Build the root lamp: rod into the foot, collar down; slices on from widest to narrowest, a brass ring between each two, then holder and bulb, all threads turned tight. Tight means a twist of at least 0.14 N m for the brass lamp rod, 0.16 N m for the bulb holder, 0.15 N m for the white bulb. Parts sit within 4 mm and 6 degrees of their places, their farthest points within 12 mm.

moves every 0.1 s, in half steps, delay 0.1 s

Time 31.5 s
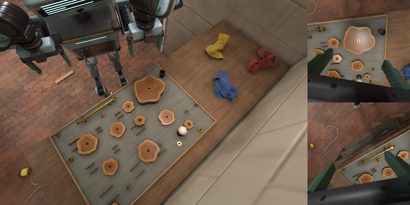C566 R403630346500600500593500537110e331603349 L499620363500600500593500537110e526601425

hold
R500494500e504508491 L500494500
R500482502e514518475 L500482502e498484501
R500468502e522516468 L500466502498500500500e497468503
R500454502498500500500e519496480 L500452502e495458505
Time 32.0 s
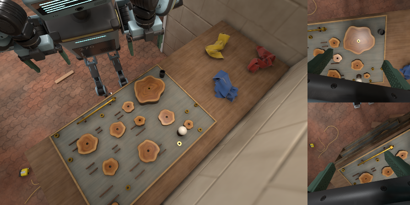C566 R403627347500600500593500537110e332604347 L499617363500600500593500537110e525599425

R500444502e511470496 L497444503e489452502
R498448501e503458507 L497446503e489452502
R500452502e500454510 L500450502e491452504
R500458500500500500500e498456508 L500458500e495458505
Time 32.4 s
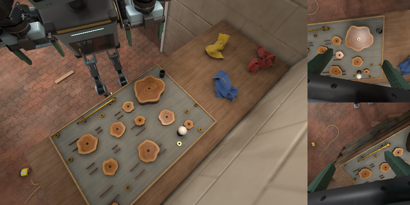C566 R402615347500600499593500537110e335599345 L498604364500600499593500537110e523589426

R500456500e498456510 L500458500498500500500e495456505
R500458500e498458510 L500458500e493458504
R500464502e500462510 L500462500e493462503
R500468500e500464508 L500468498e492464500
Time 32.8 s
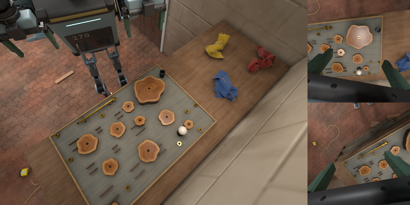C566 R402605347500600499593500537110e335589347 L498595364501600498593500537110e522579428

R501474496e498466510 L501476496502500500500e494468501
R502490492502500500500e496476507 L504492493504500501500e496476501
R504504493 L504506493
hold
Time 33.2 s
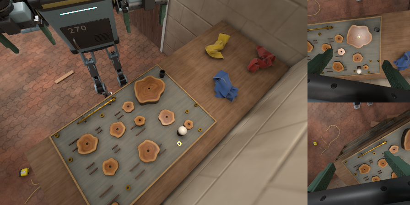C566 R403601346500600499593500537110e334582349 L499590363500600500593500537110e520572428

hold
hold
R497496503500500500500
B503501503
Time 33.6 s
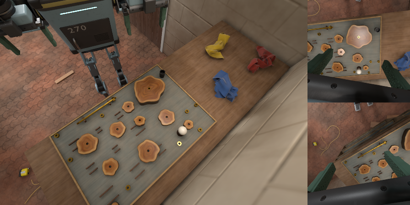C566 R403602346500600500593500537110e334583349 L499592363500600500593500537110e520572428

B513502514
B527505530
B541509546
B551512556
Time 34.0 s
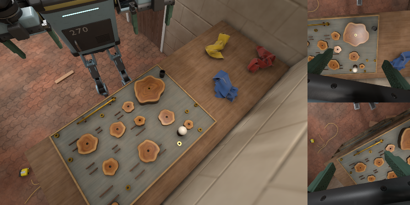C566 R413602341500600500590500543110e342583341 L508591364501600499590500543110e524572428

B555513561
R504498501 B555513561
B550512556
B540509546
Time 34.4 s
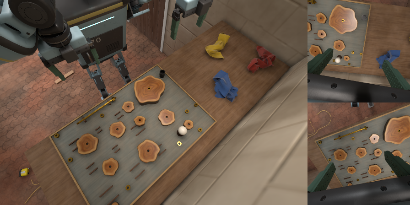C566 R450602323499600500581500559110e378583312 L539592363500600500581500559110e542572431

B528506532
B513503516
hold
hold
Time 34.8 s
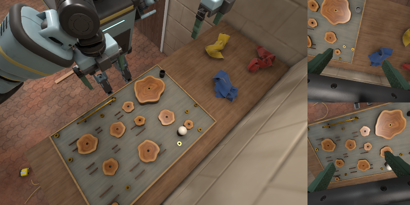C566 R468602319499600500575501566110e401583299 L553592366500600500576500565110e551572434

hold
hold
hold
hold
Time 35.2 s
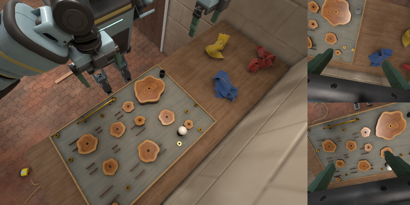C566 R466602320500600500576500565110e400583300 L551591367500600500576500565110e551572435

hold
hold
hold
R490522489500502500460e476498498 L488514483500498500462e492492498
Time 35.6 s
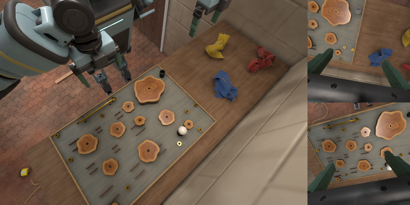C566 R466602320500600500576500565110e400583300 L551591367500600500576500565110e551572435

R476546480503508503460e449496496 L474526469500490500500e488490489
R463562475514530509460e439496498 L470524470500458500500e488490489
R455572471527554515465e442512493 L475520476500424500500e488488489
R456580469533566516500e442540482 L481520477500406500500e486486491
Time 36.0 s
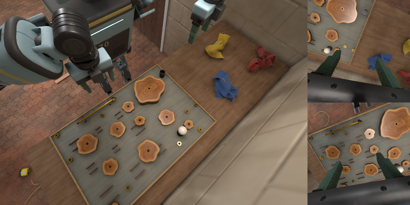C566 R460613315495600508585500552069e392582299 L546596361500600500559500581072e549570433

R458584468536570513500e437558479 L483520477500400500500e484486490
R458582468539570507500e426566483 L481520477500398500500e482486488
R456580469538568503500e416568491 L478518479500398500500e482486488
R457576472535566498500e409572501 L476516480500402500500e484488488
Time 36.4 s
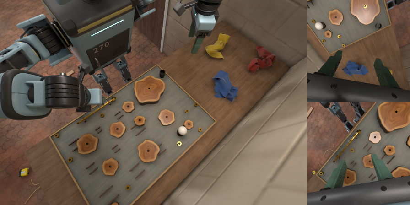C566 R450631308500593538600500501055e377593296 L542601356500600500487500599072e545568430

R461576472534564494500 L480518479500402500500e487492485
R465578482533564489500 L483520477500400500500e483490484
R467580492532564485500 L481522477500400500500e479488485
R471578510529562480500 L478520479500400500500e477486484
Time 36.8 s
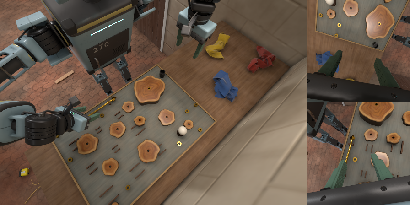C566 R442648304529579554588500453055e356608298 L538605352500600501423500563072e542565427

R477572528523558479500 L478516480500398500500e475482486
R482568549516542485500 L480518481500398500500e473482485
R489568565508522492500 L480522479500400500500e474488482
R495560573 L483520477500406500500e490504481
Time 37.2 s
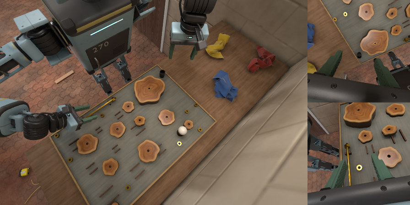C566 R437665312558565550565500424055e335619311 L533609347500600500400500491072e536561423

R497550573 L484516480500414498500e509520479
R500536562 L484516480500436498500e506518481
R500528545 L484518482500460500500
R498516524 L489510487500482500500
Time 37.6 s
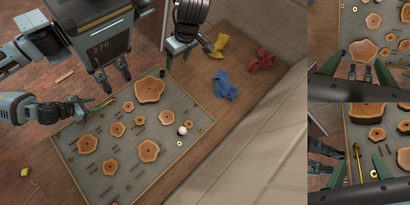C566 R437674327559564549564500423055e330622315 L529613342500600501420500439072e535564419

L495502495
hold
hold
R505522503500498500470
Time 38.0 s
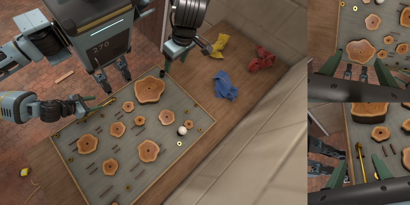C566 R437676329559564549564500423055e330622315 L528614341500600501423500436072e534564417

R511544505500496502500
R509554504500496502500
R506556501500496500500
R502548500
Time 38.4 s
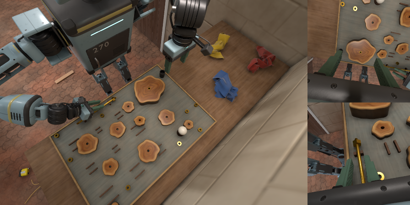C566 R438685329557564551566500425025e334623311 L528614341500600501423500436072e534564417

R500534500
R498518500
hold
hold
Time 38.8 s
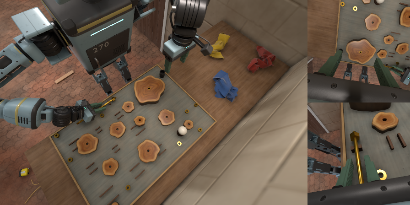C566 R438692329557564551567500425025e337624309 L528614341500600500423500436072e534564417

hold
R501502502
R503506505
R503506505
R501504502
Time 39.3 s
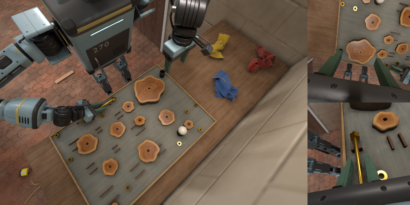C566 R439692330557564551567500425025e337624309 L528614341500600500423500436072e534564417

R501502502
hold
hold
hold
R500500500498502500474
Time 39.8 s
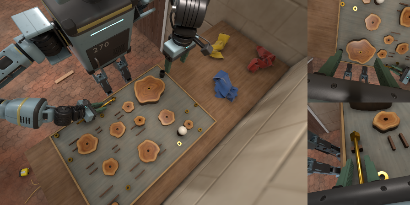C566 R439693330557564551567500425025e338624308 L528614341500600500423500436072e534564417

hold
R500500500500500500500
hold
hold
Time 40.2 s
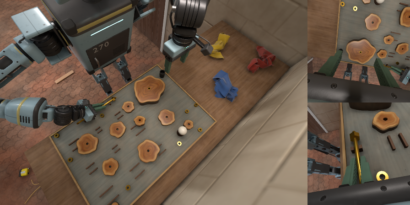C566 R439693331558565550566500425009e338624309 L528614341500600500423500436072e534564417

hold
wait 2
R500486500
R500460500
R507444504510512509500
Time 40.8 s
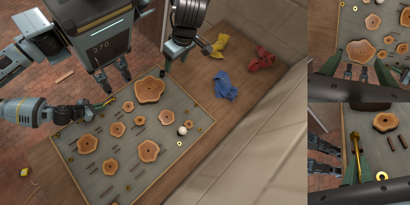C566 R439690330557565550566500425009e337624309 L528614341500600501423500436072e534564417

R520444511527530525500 L500500502
R529448515536544537500
R539456519538548540500
R544466523540550540500e542482469
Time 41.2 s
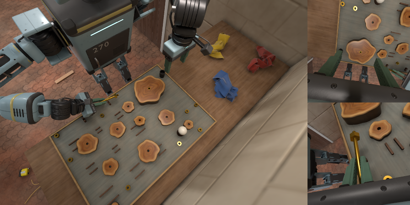C566 R444678333556566549543527414009e337622309 L528614341500600500423500436072e534564417

R548470523540550538500
R550468524540552538500
R547468525540552540500e559466468
R547468525540554540500
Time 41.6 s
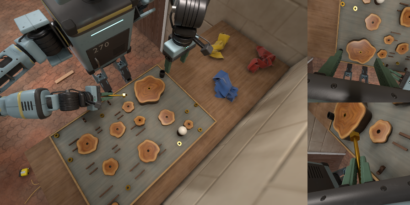C566 R454672338555568548497559420009e348618302 L528614341500600501423501436072e534564417

R549466526540556540500
R551468526540556540500
R553466527542558541500e577440485
R553468529541558543500e585412495
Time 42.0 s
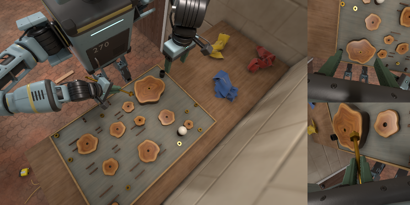C566 R465665344553571546448570452009e363609296 L528614341500600501423501436072e534564417

R555470529543562543500e593402507
R563474531545568545500e598408519
R568478534546572548500e602412528
R571488537548576548500e612422540
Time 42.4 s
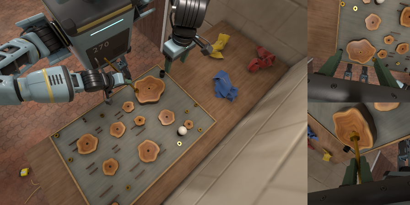C566 R479659350551574545416553508009e383589297 L528614341500600501423501436072e534564417

R571498537546576548500e610432548
R568508536543570543500e603450551
R559518530537558535500
R546520523524538522500
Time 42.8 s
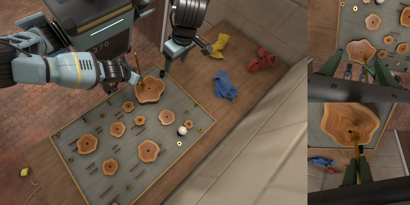C566 R494660358548576543425511565009e407574306 L528614341500600501423500436072e534564417

R531514517510518511500
R514508509
hold
hold
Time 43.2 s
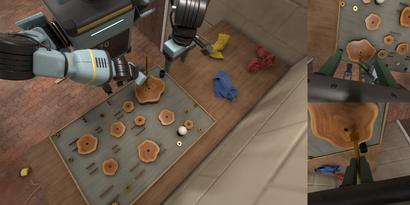C566 R500662361548577542434500575009e418572311 L528614341500600500423500436072e534564417

hold
hold
R511506486
R520514474500500498500
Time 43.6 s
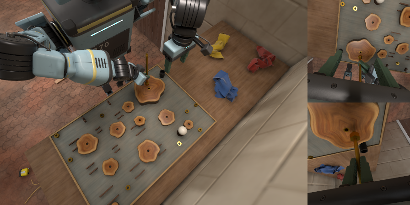C566 R500662361548577542433501575009e418572311 L528614341500600500423500436072e534564417

R515518479502500499500
R506516491
R502514499
R500514500
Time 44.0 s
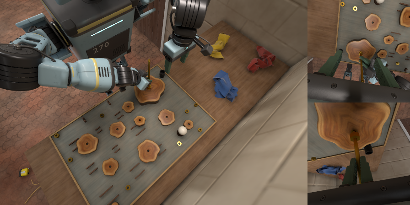C566 R503666357549576543433500575009e419578308 L528614341500600501423500436072e534564417

R500510500
hold
hold
R498502500500500500521 L481504512500500500460
L457508525498500500460e507490522
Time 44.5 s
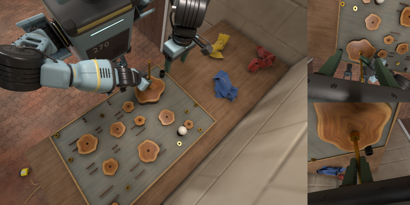C566 R503667357549576543433500575009e420579308 L528614341500600500423500436072e534564417

R500502502 L438508537498500500460e510490529
R498498501 L428508545498500500473e506488528
R490486491 L427512547e510496521
R480466481 L433506542e507498514
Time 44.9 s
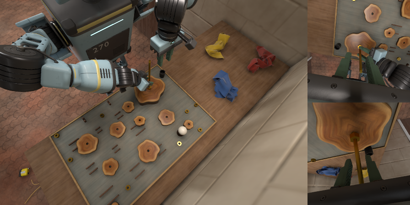C566 R503668357548576543433500575030e420579308 L516616349501600499423500436028e536562423

R473458475 L446508530500500500500e509504506
R471456475 L460506521e511510498
R476460478 L481502512e507508497
R483474486
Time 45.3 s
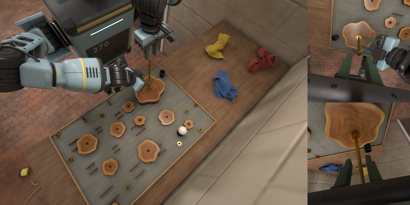C566 R497659352549576543434501575030e409576306 L503617356501600499423500436028e538562425

R492486492
L500498500
R500500500
hold
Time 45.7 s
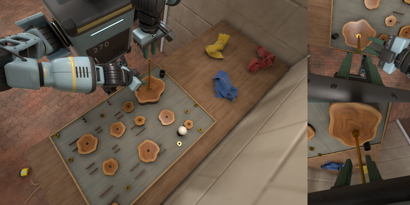C566 R495655350549576543433500575030e405575305 L503618357501600499423500436028e538563425

L500502500500496500500
L500512498500476500500
L500522498500452500500
L502530499500430500500e503504497
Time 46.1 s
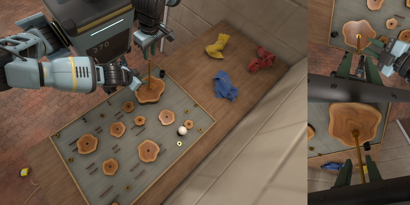C566 R495655350549576543433500575030e405575305 L503619357501600499432500427028e538562425

L502534499498414500500e501502496
L502540499498406500500e490490500
L500542498500404502500e482486498
L500538498500410502500e495500495
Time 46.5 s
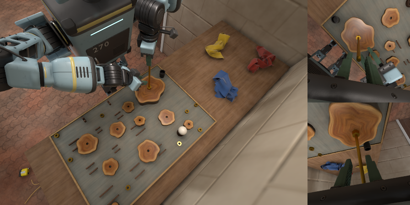C566 R495655350549576543433500575030e405575305 L504628356501600499491499400028e537562425

L502534499500418500500e497502493
L504524499498436500500
L502518500498454500500
L500510500500476500500
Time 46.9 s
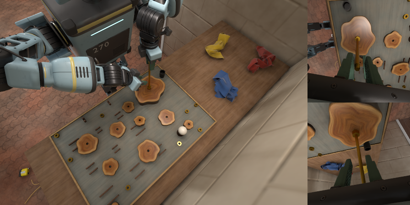C566 R495655350549576543433500575030e405575305 L504634356501600499545498411028e535561424

hold
hold
L500500500
R499502498498498500506 L500500500500504500472
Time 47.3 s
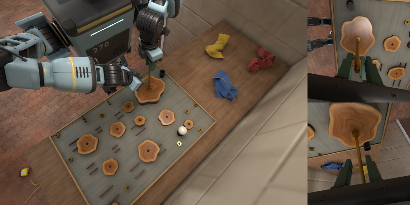C566 R495655350549576543433500575030e405575305 L504635356502600499551499414028e534560424

R492510490492486492500 L498500501500524500500
R486518482483472484500 L497500503500550500500
R485522478471450473500 L500500500500578500500
R485522478460432462500 L500500500500600500500
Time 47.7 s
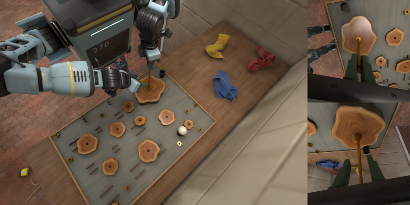C566 R493658348548576544423513562036e402579302 L504635356501600499526499404009e536562423

R486526480455424455500 L500500500500608500500
R488526483454420452500 L500500500500608498500
R490530483452418452500 L500500500500610498500e522530493
R493530488452418450500 L500500502502610500500
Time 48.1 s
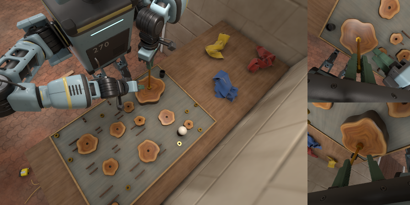C566 R490664344548575546416554500036e396593295 L504635356502600499448500415009e543570421

R499532496452420450500 L500500502502610500500
R504534501452420450500 L500500502502610499500e516526493
R512530509455420448500 L500500502502608499500
R517526514455420448500 L500500502502610499500
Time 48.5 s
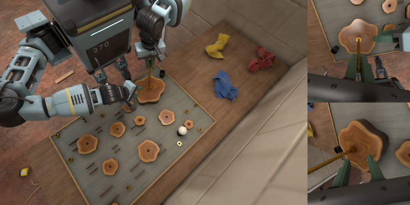C566 R490671343547574549461567436036e394607291 L504635356501600499402501482009e547576420

R518524519455420446500 L500498500502610499500
R518524519455420446500 L500498500500610498500
R515526516455422446500e518538502 L500498500500610498500e508522492
R513528513455424446500e516536502 L500498500500610498500
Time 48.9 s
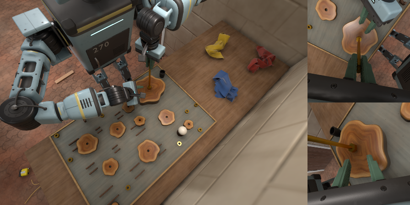C566 R494676346546572552532541415036e398619291 L503635356500600499421501561009e550584417

R510528511460432450500e510536502 L500498500500610498500
R506528508468446460500 L500498500500610498500
R505526505481468475500 L500498502499610498500
R503530505 L500498502500610498500e506522493
